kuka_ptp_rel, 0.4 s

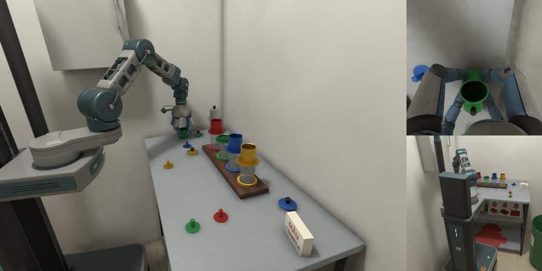R joints -21 -26 44 88 0 48 -7, 519 387 35, 0 0 -100, 59 81 1, 46, tips 0 -33 157, 32 0 157, 0 33 157, -33 0 157. Torso joints 586. Camera 453 -749 486, 14 91 -39, 99 -17 -3

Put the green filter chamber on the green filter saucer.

PTP_REL {A1 0.57, A2 0.25, A3 -5.75, A4 -0.01, A5 -0.02, A6 5.75, A7 -0.80}
GRIP(31.6)
